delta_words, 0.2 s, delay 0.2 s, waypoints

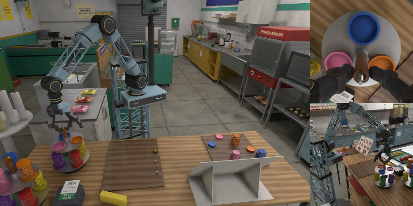R -545 618 901, -1 100 0, 78 0 62, 20, tips 0 -23 175, 30 94 176, 0 21 178, -30 94 177. Base. Camera 899, 0 45 89, 100 0 0

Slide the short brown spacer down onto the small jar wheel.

R right 11 up 21 near 10 tipaway 0 open 11t500491500i500508495m500508500r500509495 B500500500
